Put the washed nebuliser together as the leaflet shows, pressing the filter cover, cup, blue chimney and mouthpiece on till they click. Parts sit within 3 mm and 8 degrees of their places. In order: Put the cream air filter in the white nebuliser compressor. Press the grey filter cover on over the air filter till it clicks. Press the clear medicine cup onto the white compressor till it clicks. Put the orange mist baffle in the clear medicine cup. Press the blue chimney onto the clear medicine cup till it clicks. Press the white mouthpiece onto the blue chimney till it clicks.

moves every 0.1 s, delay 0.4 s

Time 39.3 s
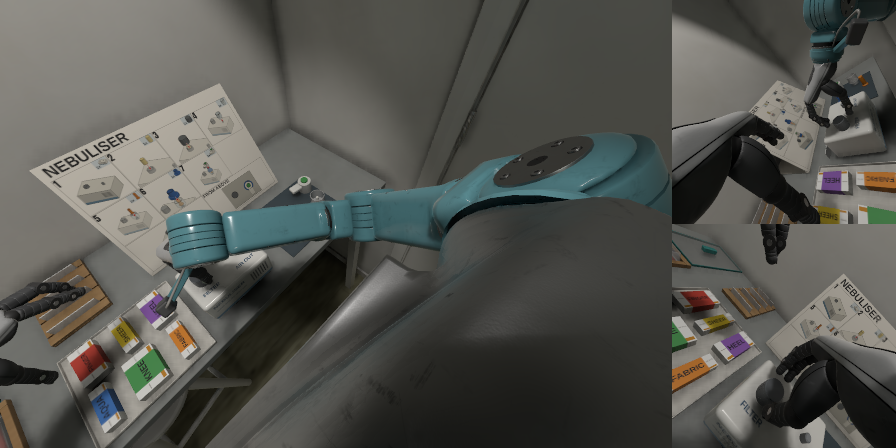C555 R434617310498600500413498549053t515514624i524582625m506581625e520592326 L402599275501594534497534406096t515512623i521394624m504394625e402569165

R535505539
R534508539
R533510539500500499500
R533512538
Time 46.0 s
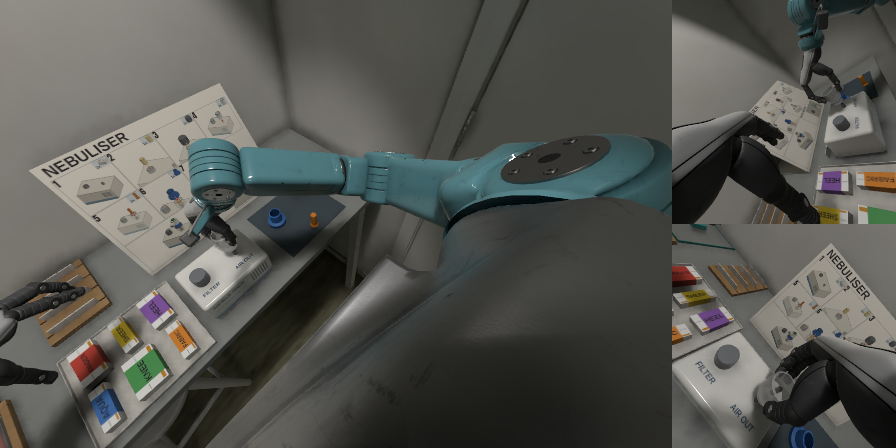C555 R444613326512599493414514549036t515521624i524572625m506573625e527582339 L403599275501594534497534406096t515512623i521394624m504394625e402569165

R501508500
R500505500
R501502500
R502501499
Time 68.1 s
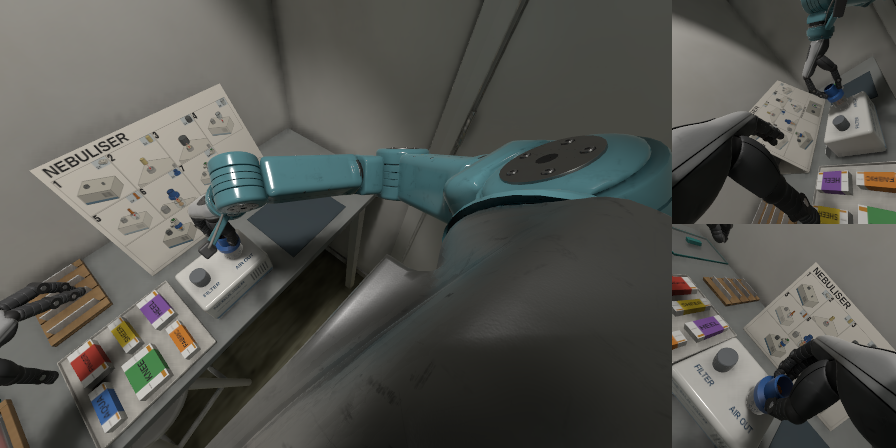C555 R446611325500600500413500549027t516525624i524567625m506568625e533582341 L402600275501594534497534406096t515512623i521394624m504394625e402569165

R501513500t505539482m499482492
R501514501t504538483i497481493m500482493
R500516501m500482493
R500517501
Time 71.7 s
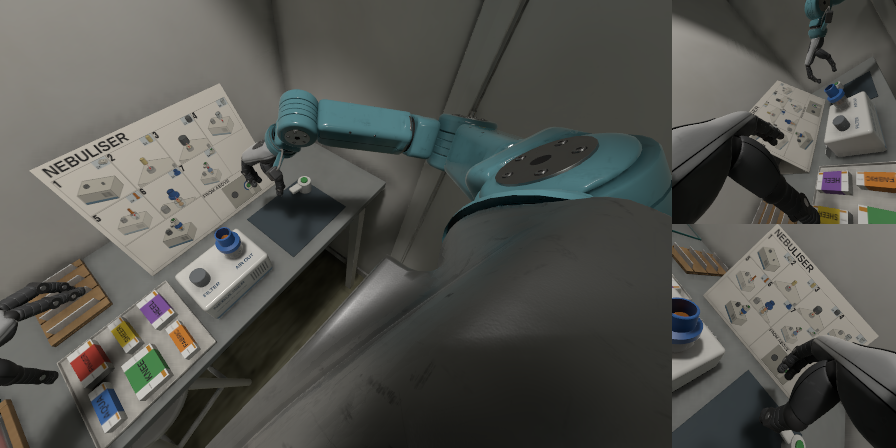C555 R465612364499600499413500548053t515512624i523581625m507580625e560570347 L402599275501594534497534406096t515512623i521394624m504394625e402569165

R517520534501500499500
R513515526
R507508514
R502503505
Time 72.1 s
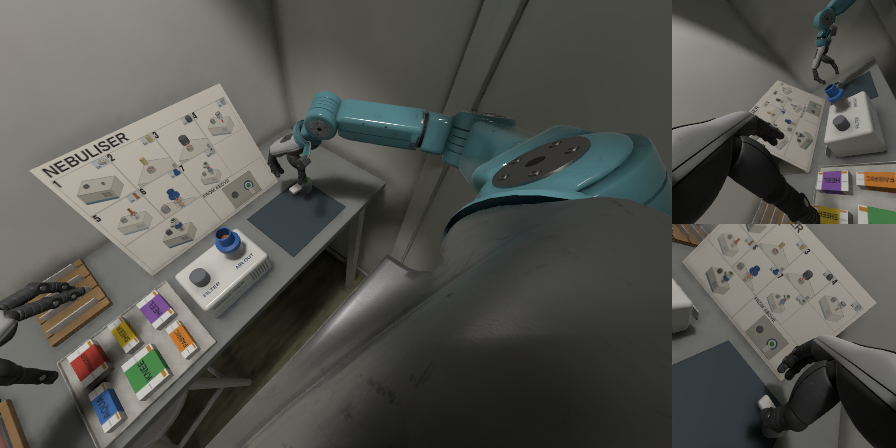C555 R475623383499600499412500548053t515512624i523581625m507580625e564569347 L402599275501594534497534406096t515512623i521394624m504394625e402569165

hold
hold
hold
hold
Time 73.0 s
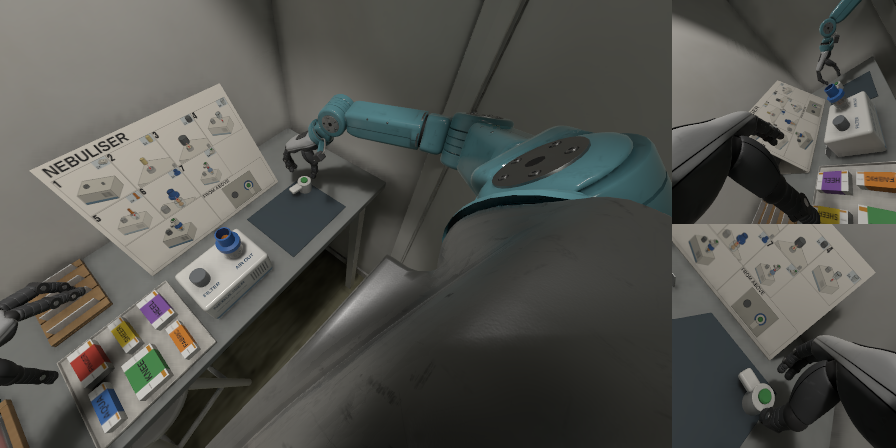C555 R479629392500600500412500548053t515512624i523581625m507580625e562570347 L402599275501594534497534406096t515512623i521394624m504394625e402569165

hold
hold
hold
Rt500506500i500494500m500495500
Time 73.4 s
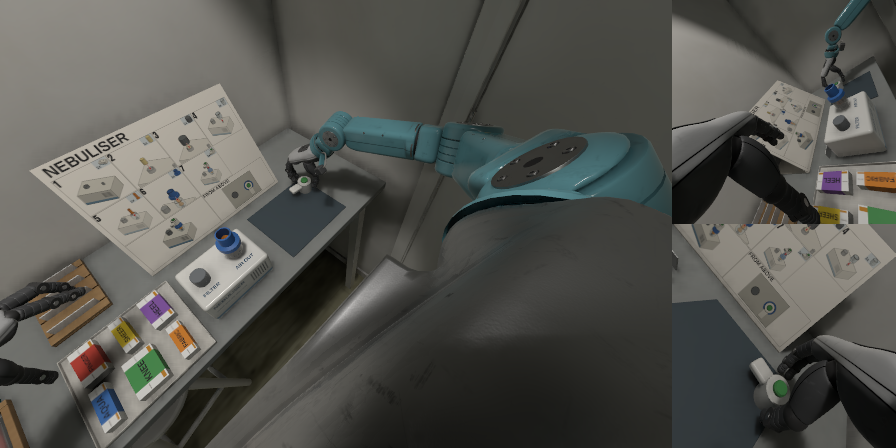C555 R479640392500600500412500547053t515512624i523581625m507580625e560573345 L402599275501594534497534406096t515512623i521394624m504394625e402569165

Rt500512500i500489500m500489500
Rt500504500i500499500m500499500
Rt500507499i500498499m500498499
Rt500502500i500496500m500496500
Rt500503500i500496500m500496500
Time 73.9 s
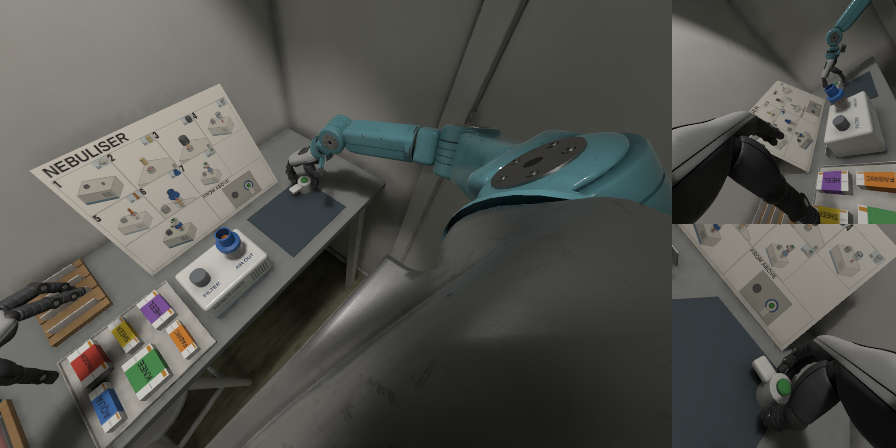C555 R479640392500600500412500547044t515517624i524576625m507576625e560573345 L402600275501594534497534406096t515512623i521394624m504394625e402569165

Rt500498501i500496501m500499501
Rt500502500i500501500m500501500
Rt500507499i500500499m500499500
Ri500500499m500498499
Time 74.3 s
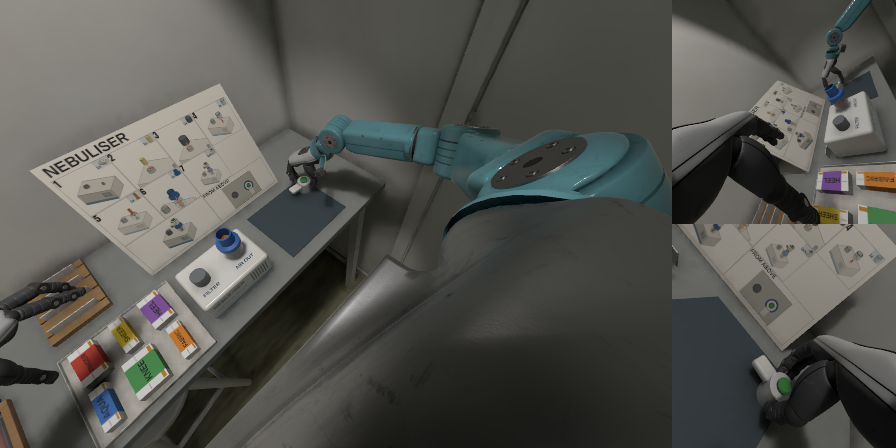C555 R479640392500600500412500548037t515521624i524572625m507572625e560573345 L402600275501594534497534406096t515512623i521394624m504394625e402569165

Ri500497500m500496499
hold
hold
Rt501505499
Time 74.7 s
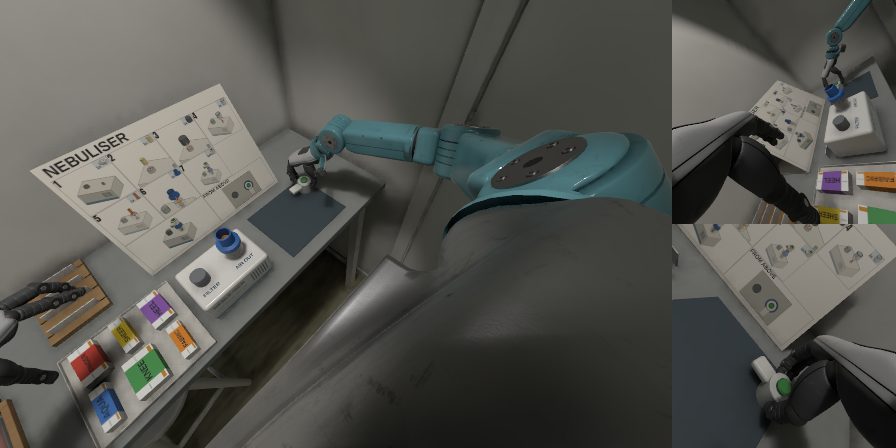C555 R479640392500600500412500548035t515522624i524572625m507573625e560573345 L402600275501594534497534406096t515512623i521394624m504394625e402569165

hold
Rt501506499
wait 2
R500487499500495500500
R498474496500490500500
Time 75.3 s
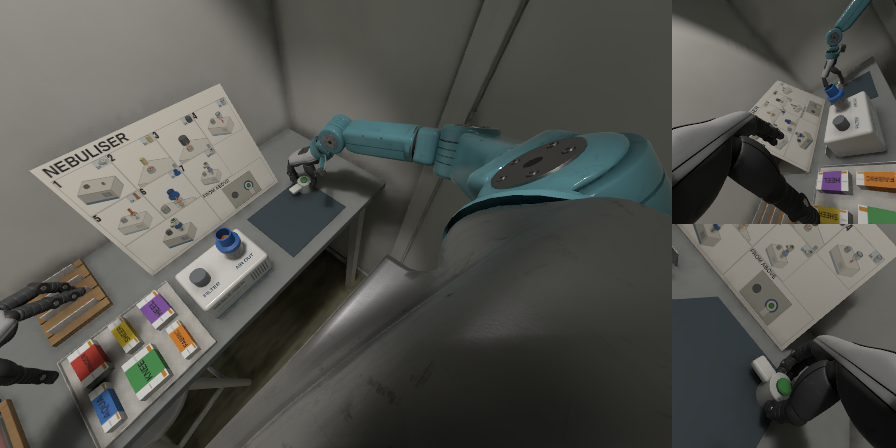C555 R479640392500600500412500548035t516522624i524572626m507572625e560573345 L402600275501594534497534406096t515512623i521394624m504394625e402569165

R494466490500486500500
R491466483500483499500
R488469477500481499500
R486473473500481499500
R485475472501481498500
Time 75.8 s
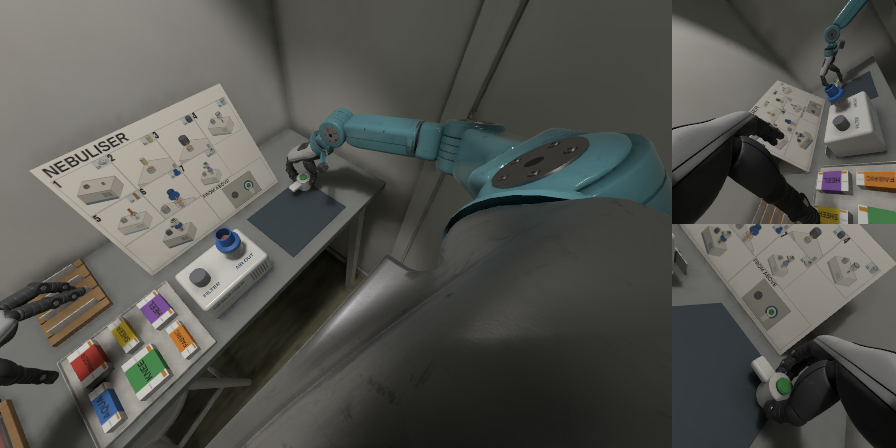C555 R479633391500600500408500539035t516522624i524572626m507572625e562570347 L402600275501594534497534406096t515512623i521394624m504394625e402569165

R486476472501480498500
R486476471500480499500
R485475471500481499500
R485475472500481498500
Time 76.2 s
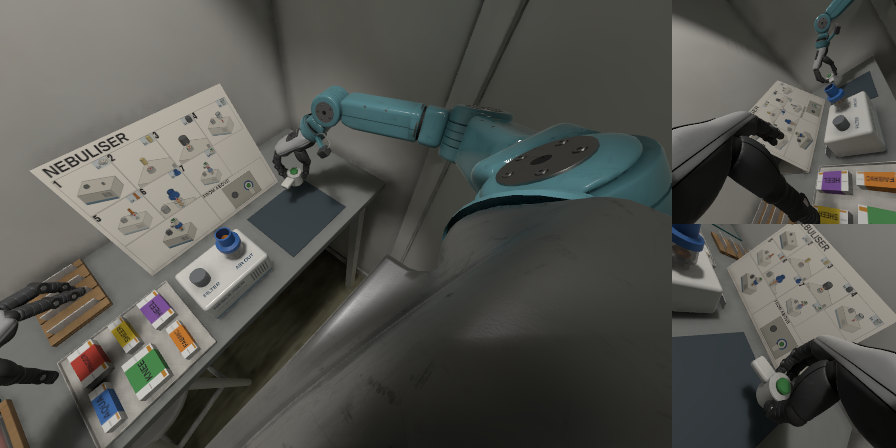C555 R474620381502600501401502512035t516522624i524572626m507572625e561566349 L402600275501594534497534406096t515512623i521394624m504394625e402569165

R485476472500481498500
R485477472500481498500
R485479470500481498500
R485482469500481499500
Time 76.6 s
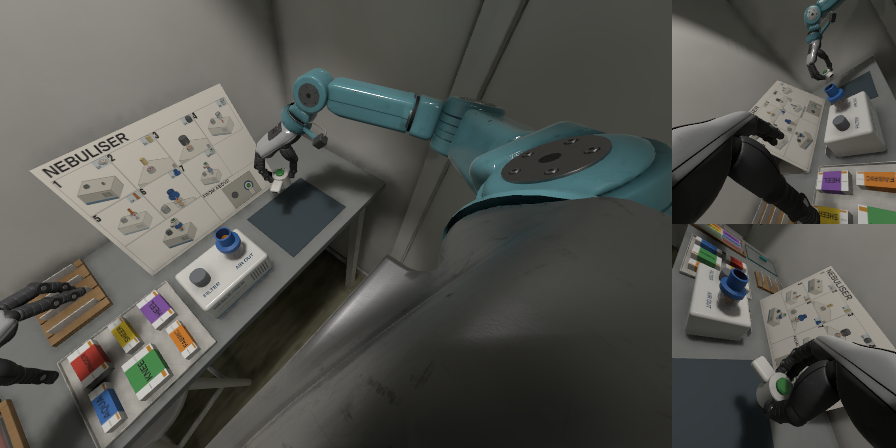C555 R467609368503600503402504483035t516522624i524572626m507572625e555564351 L402600275501594534497534406096t515512623i521394624m504394625e402569165

R484484469501481499500
R484488468501481499500
R483492467500481498500
R483495466500481498500e470497498
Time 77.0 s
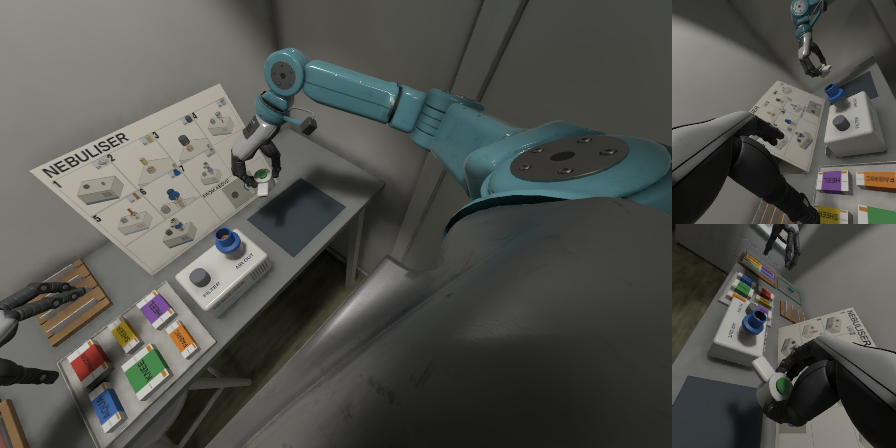C555 R461600356505600505411507455035t516522624i524572626m507572625e546563352 L402600275501594534497534406096t515512623i521394624m504394625e402569165

R482497465500481498500
R482499465500481499500
R483501466500481499500
R487508473501482499500
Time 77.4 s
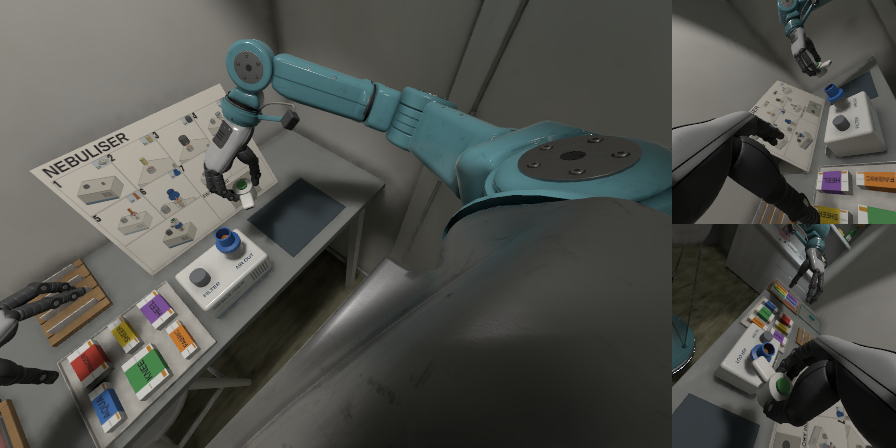C555 R454595342505600508427509432035t516522624i524572626m507572625e534562351 L402600275501594534497534406096t515512623i521394624m504394625e402569165

R491513482501485499500
R496511492500491499500
hold
Ri499496499m500497500
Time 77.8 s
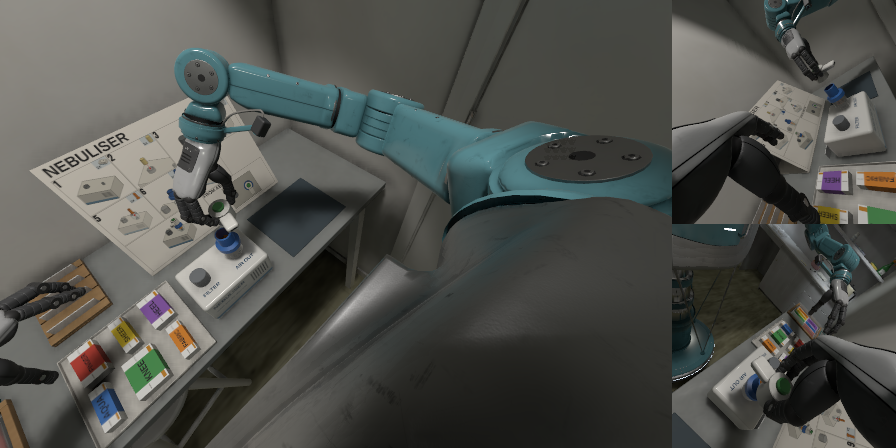C555 R447595327505599510450511414035t516522624i524572626m507572625e521563348 L402599275501594534497534406096t515512623i521394624m504394625e402569165

hold
hold
R500503500499500499500
R501506500
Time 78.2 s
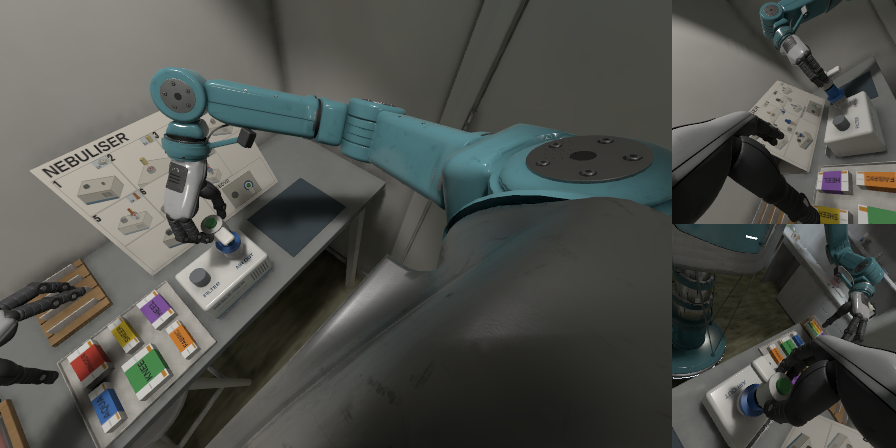C555 R445599324505599511460512409035t516522624i524572626m507572625e518564347 L402599275501594534497534406096t515512623i521394624m504394625e402569165

R501506500499500499500
R500504501
R500502501
R501501502
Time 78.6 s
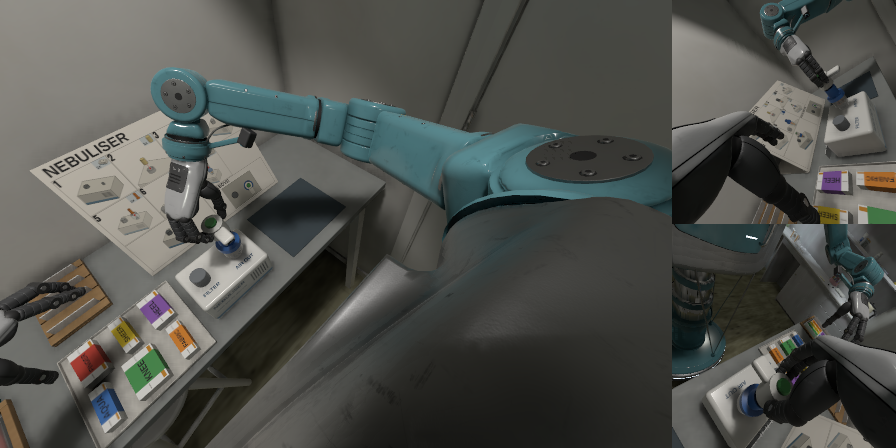C555 R445599324505599510460511409035t515522624i524572625m507572626e518564346 L402599275501594534497534406096t515512623i521394624m504394625e402569165

R502501504499500500500
R502501504498500501500
R501502503496500502500
R501502502495500502500
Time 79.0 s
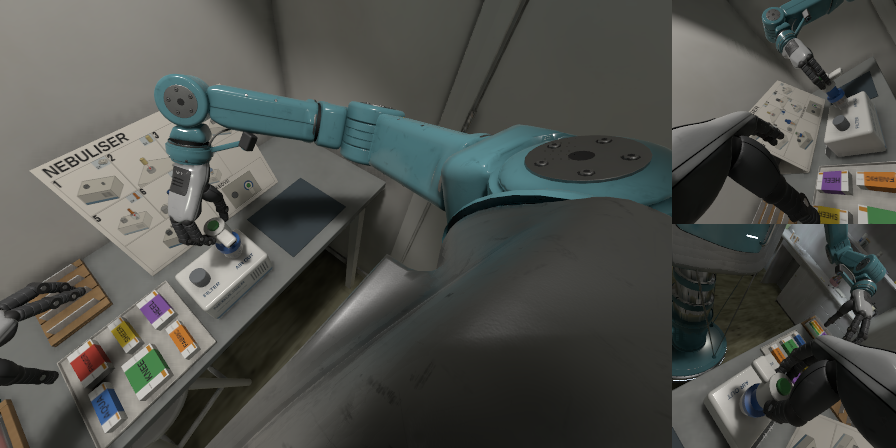C555 R446601324506599509460511409035t515522624i524572625m507572626e518565346 L402599275501594534497534406096t515512623i521394624m504394625e402569165

R501503502494500503500
R501503502494500503500
hold
R500502500
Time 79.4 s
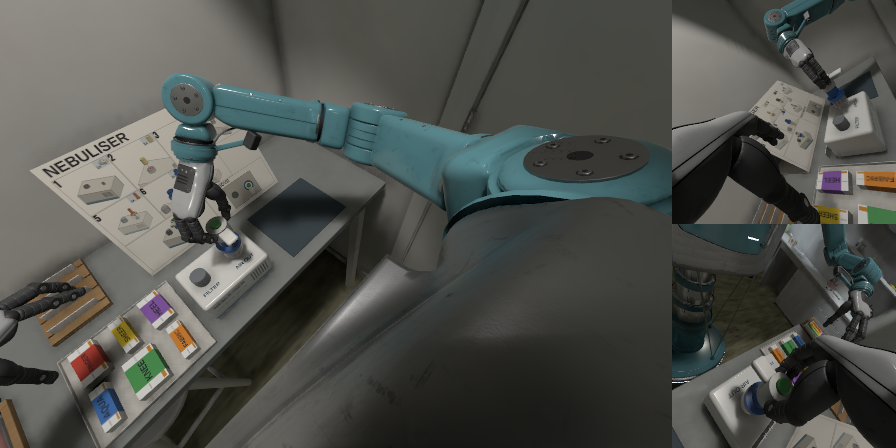C555 R446601325504600505460506409035t516522624i524572625m507572626e520566346 L402599275501594534497534406096t515512623i521394624m504394625e402569165

hold
R500502500
R500503500t501510498i499495499m500496498
R500506500t502522494i499489497m499490496
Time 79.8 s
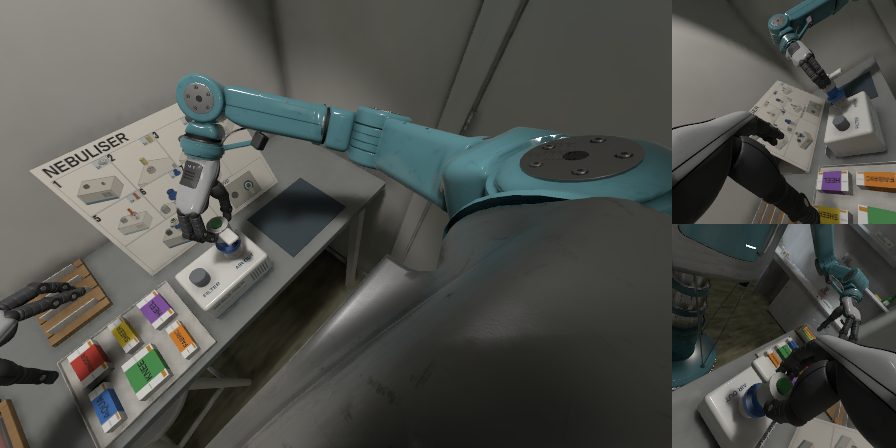C555 R446602325501600498460499408035t516522624i524572625m507572626e521567346 L402599275501594534497534406096t515512623i521394624m504394625e402569165

R500510500t504535487i498482495m499483494
R501512500t504539484i498480494m499482493
R500513500t504539484m499482494
R500515500i498480494
R500517499m500481493
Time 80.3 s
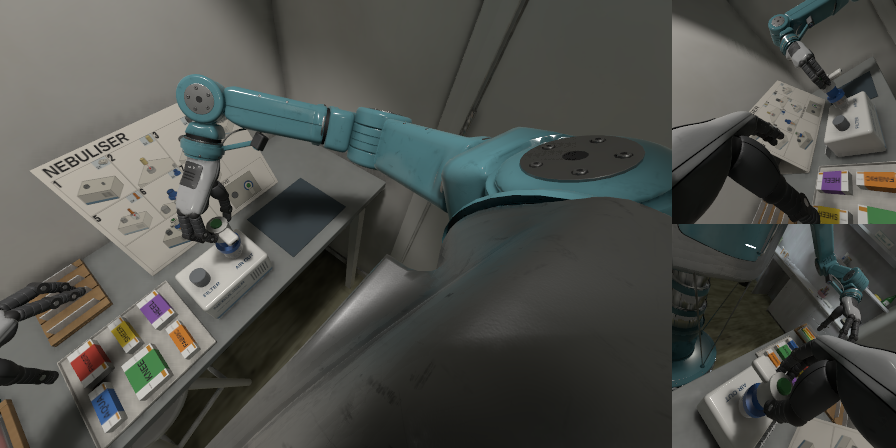C555 R446603325501600498460499408033t516523624i524571625m506571625e521568346 L402599275501594534497534406096t515512623i521394624m504394625e402569165

R500518499
R501516500
R501516500
hold
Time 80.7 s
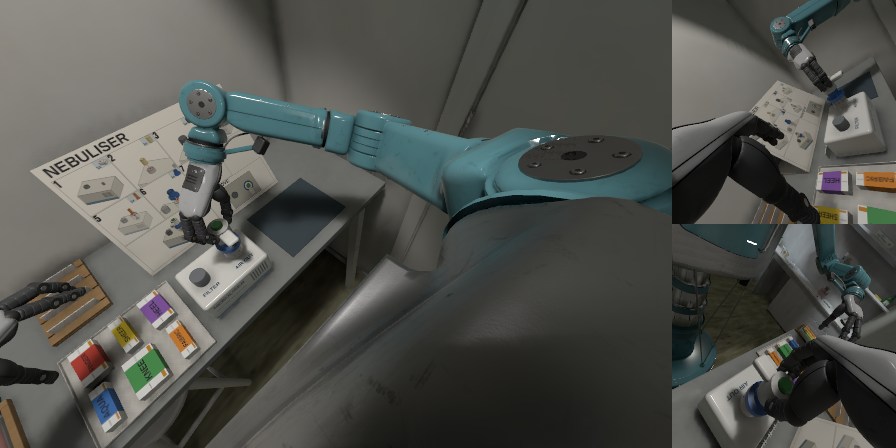C554 R446605326500600498460499408031t516525624i524571625m505571625e521569346 L402599275501594534497534406096t515512623i521394624m504394625e401569165

hold
R501509499
R501502499
R500499500
R500496500
R501496499
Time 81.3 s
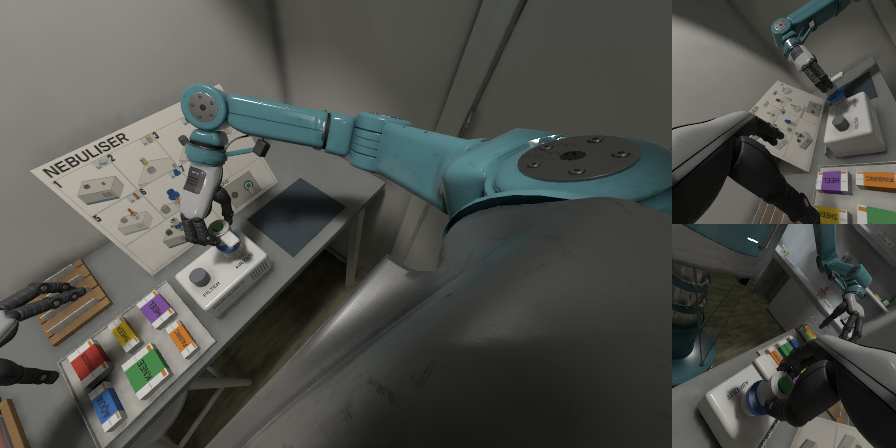C554 R446605326500600499460499408031t516524624i525571625m507571625e521569346 L402599275501594534497534406096t515512623i521394624m504394625e401570165

R500496499
hold
hold
R500498500t501521494i498490498m499490497
